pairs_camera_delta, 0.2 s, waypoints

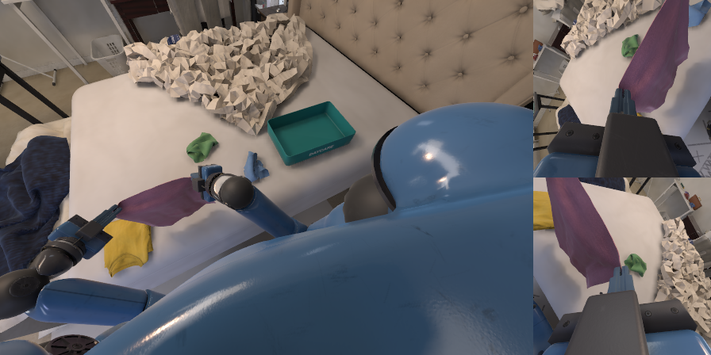R -222 -2 564, -70 -16 70, 0 -97 -23, 2. L -440 97 511, 2 -48 88, 61 70 37, 2. Base. Camera 809, 0 -48 -88

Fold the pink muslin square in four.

R: position x=+1 y=+0 z=+0 grip=+1 | L: position x=+0 y=-1 z=+1 rotation rx=-0.8 ry=+0.2 rz=-0.2 grip=+2 | base forward=+0 left=+0 turn_left=+0.0
